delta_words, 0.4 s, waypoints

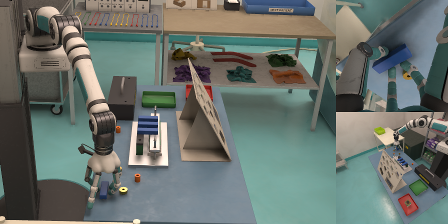R -174 960 1308, 0 100 0, 100 0 3, 34, tips 0 -25 147, 113 -36 129, 15 21 147, -14 20 146, -113 -37 129. Base. Camera 1802, 2 45 89, 100 -4 0

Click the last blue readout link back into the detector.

R right 0 cw 1 close 15t500507500i499500501m496493500r505494500l500500500 B500500500
